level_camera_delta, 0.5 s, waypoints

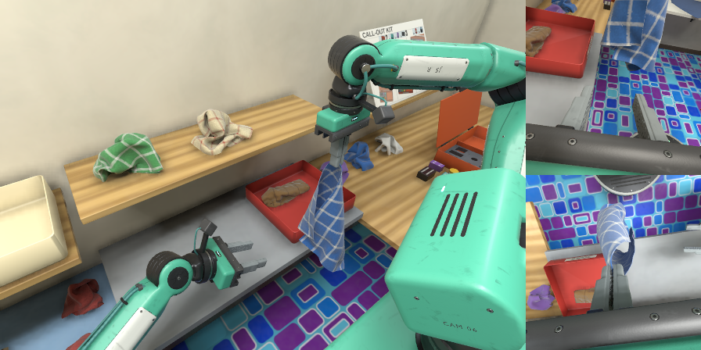R 158 360 518, 1 100 -1, -79 0 -61, 2. L -25 575 434, 76 40 51, 56 -1 -83, 50. Base. Camera 1605, 0 61 79, 100 1 0

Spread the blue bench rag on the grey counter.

R503501499496521500498 L506503504501500499500 B500500500
